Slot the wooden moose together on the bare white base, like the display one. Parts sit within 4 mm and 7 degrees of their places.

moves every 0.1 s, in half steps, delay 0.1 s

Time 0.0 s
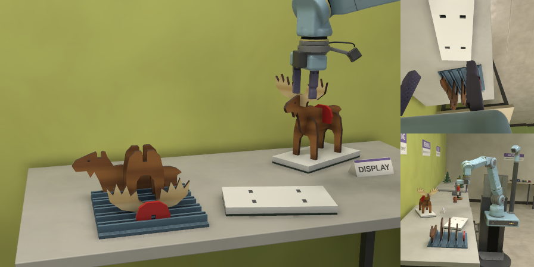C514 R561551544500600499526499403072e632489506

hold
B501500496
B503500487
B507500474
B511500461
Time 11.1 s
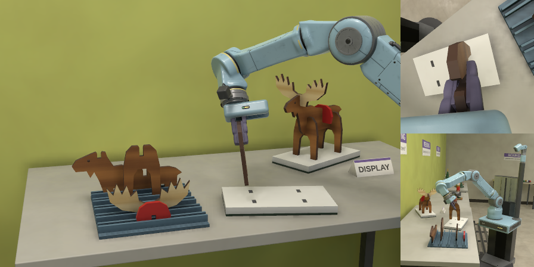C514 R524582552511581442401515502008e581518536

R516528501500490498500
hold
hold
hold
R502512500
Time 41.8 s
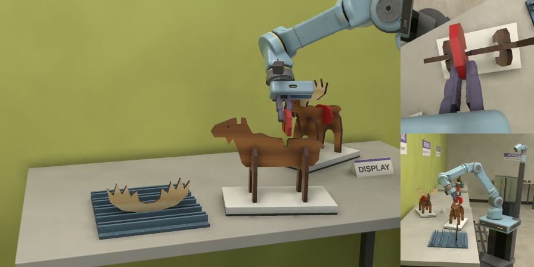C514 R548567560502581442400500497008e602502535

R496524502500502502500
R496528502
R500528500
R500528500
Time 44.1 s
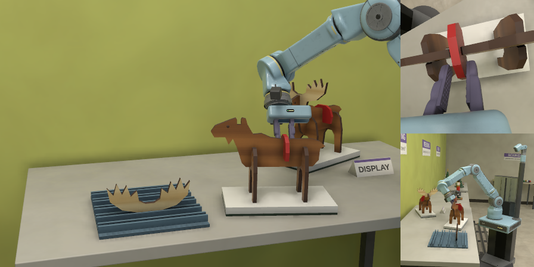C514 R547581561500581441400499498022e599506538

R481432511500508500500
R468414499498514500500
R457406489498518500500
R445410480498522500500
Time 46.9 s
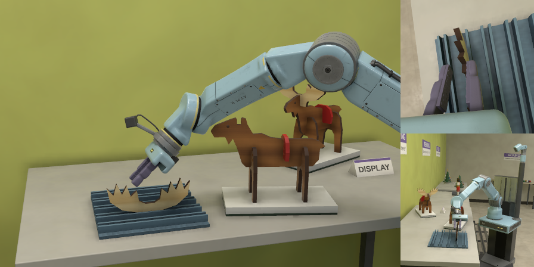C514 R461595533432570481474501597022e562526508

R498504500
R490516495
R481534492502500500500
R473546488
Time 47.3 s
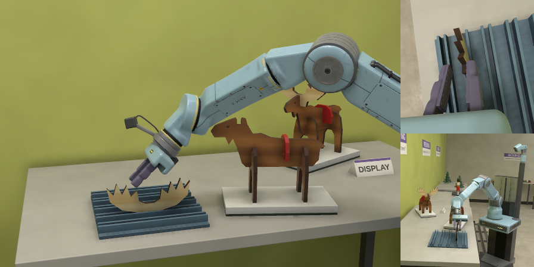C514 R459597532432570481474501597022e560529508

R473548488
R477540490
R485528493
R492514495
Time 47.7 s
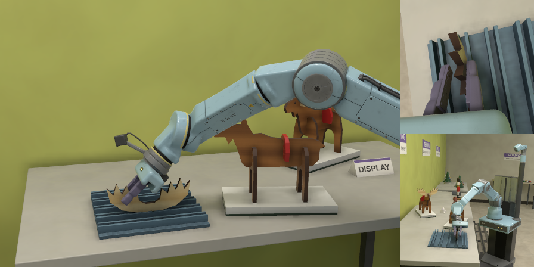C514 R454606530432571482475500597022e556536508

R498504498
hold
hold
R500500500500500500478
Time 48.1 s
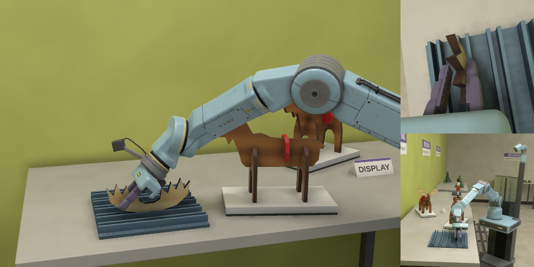C514 R453607530432571482474500597022e556537508

hold
hold
hold
hold
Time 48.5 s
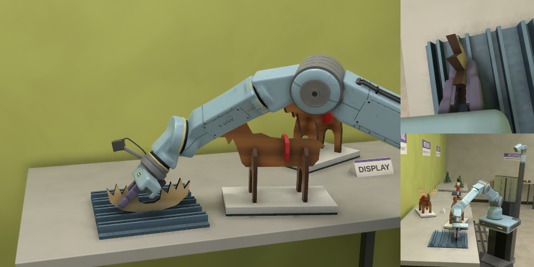C514 R453607530432571482474500597009e556537508

hold
R500496500
R500478500
R502456500500498500500
R506436500500496498500
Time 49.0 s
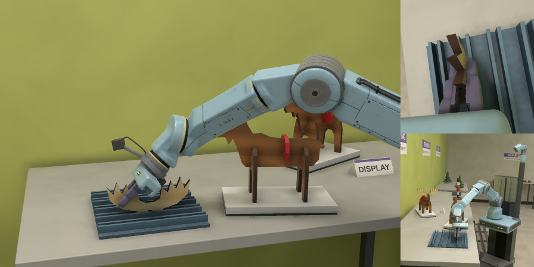C514 R453606530432571482474500597008e556536508

R512424503500492498500
R520410504500488500500
R528398504500484500500
R532398504500482500500
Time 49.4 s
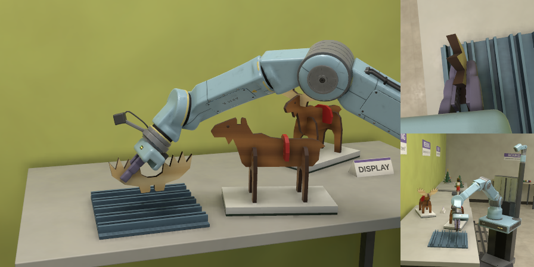C514 R456590530433571478469500595008e560529507

R536400503500478500500
R546410506500472500500
R556420506500468500500
R561440509500464500500
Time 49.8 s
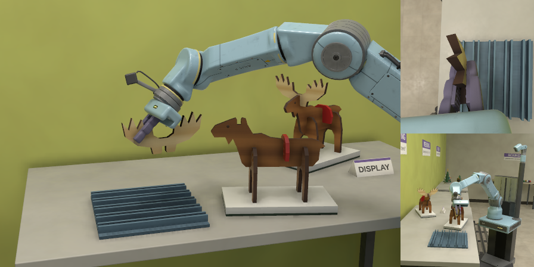C514 R466566531438571465451500587008e569518512

R564458507498462500500
R563470509498462500500
R565476509500462500500
R564478507500462498500
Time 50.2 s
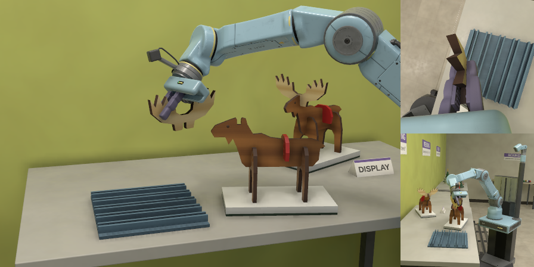C514 R479557533449570450429500571008e576513518

R563478509500462498500
R563478511500464500500
R565478509498462500500
R565478509498462500500
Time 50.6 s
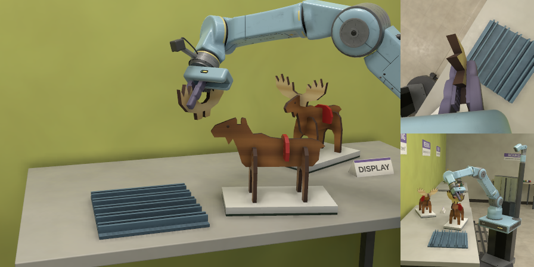C514 R493552535465570438413500549008e581511524

R565478511500462500500
R565480509500462500500
R565486509500462498500
R563500511498464498500
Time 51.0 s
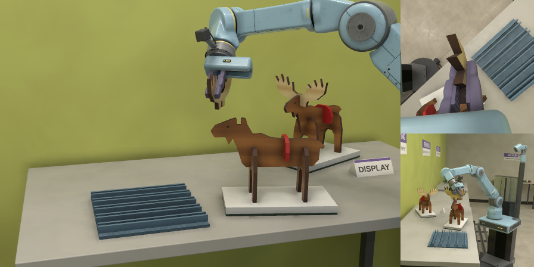C514 R507547537483570431403500524008e585510528

R559512511498466500500
R546522508500472500500
R536522507500478500500
R520516504500488500500
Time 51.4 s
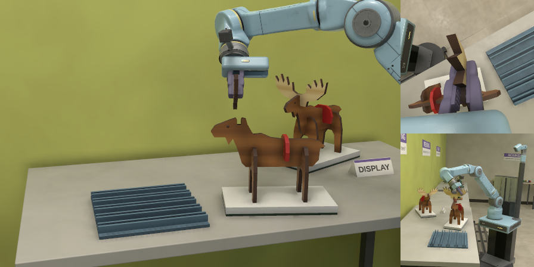C514 R519550538499570429400500501008e588509532

hold
hold
hold
R502510500
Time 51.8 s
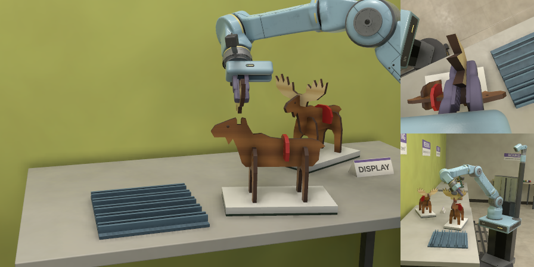C514 R520551539501570428400500498008e588509532

R502522500502500498500
R500528500
R500528498
R500528500
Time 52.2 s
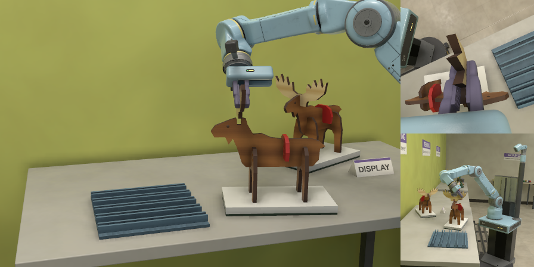C514 R521556539502570429400501498008e588510532

R500528500
R500528500
R500524500
R500514500
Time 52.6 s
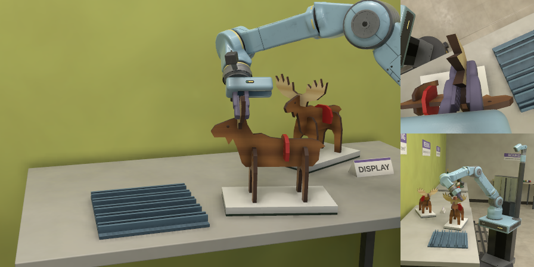C514 R521561539502570429400500498008e587510532

R500506500
hold
hold
R500500500500500500514
hold
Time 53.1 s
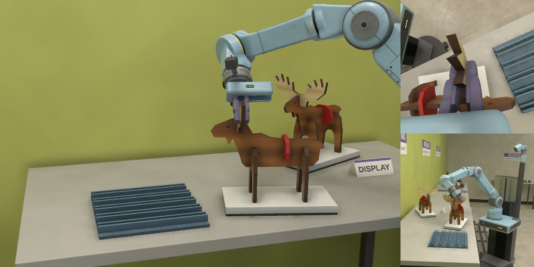C514 R521563539502571429400500498008e587510532

hold
hold
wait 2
R498498502
R494492506
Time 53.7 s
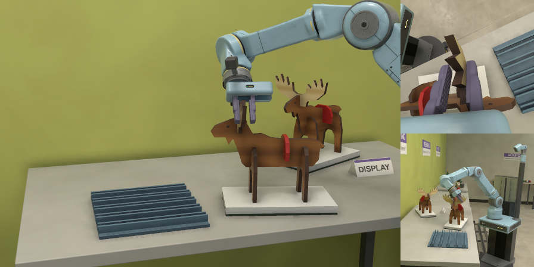C514 R521563539502571429400500498022e587510532

R495476516
R498458526
R499438532
R503424534
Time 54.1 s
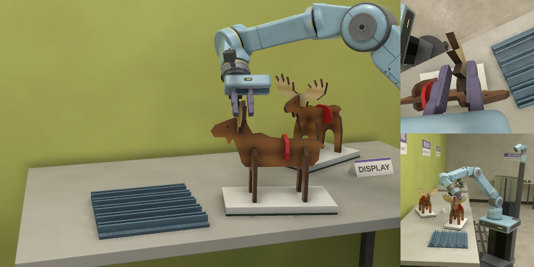C514 R520558542502571429400500498022e587512534

R520414528
R535414519
R539428511
R531454510
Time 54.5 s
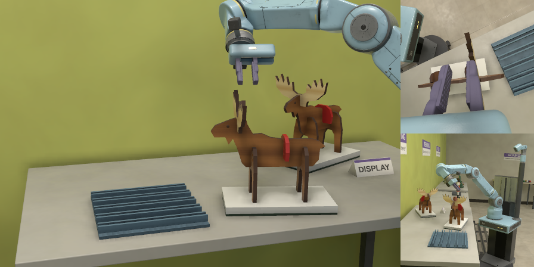C514 R525538548502571429400500498022e591511538

R518476505
hold
hold
hold
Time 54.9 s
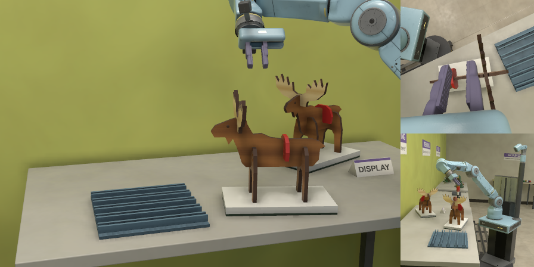C514 R528533549502571429400500498022e593511539

hold
hold
hold
hold
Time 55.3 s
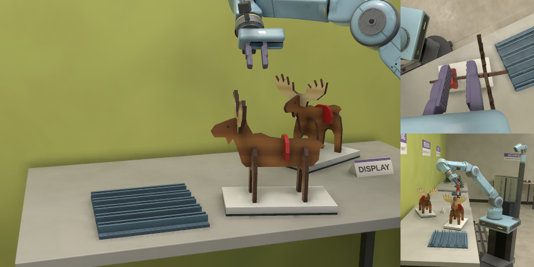C514 R528533549502571429400500498022e593511539

hold
hold
hold
hold
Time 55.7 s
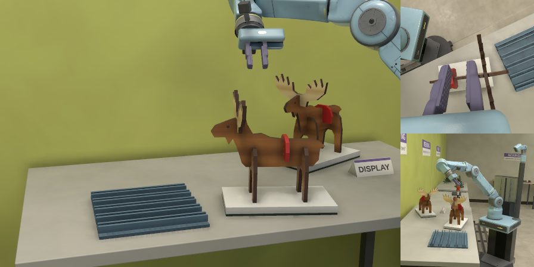C514 R528534549502571429400500498022e593511539

done
